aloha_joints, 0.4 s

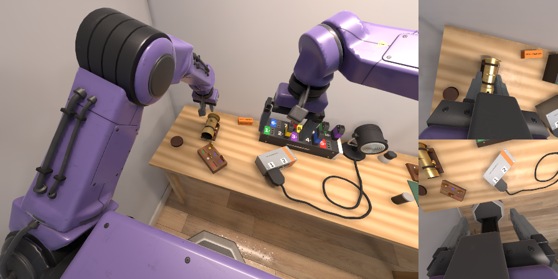R joints 136 28 66 100 98 102 -150, 444 -75 324, 0 0 -100, 0 -100 0, 94. L joints 137 -13 -4 88 28 -34 3, 638 198 164, 38 1 -93, 3 -100 0, 29. Torso joints 663. Camera 120 23 651, 57 19 -80, 31 -95 0
[2.399, -0.235, -0.078, 1.530, 0.487, -0.585, 0.060, 0.31, 2.378, 0.488, 1.148, 1.750, 1.702, 1.787, -2.624, 1.00, 0.663]

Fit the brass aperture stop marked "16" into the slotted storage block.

[2.310, -0.255, -0.074, 1.504, 0.471, -0.467, 0.040, 0.31, 2.379, 0.488, 1.148, 1.751, 1.703, 1.787, -2.623, 1.00, 0.663]
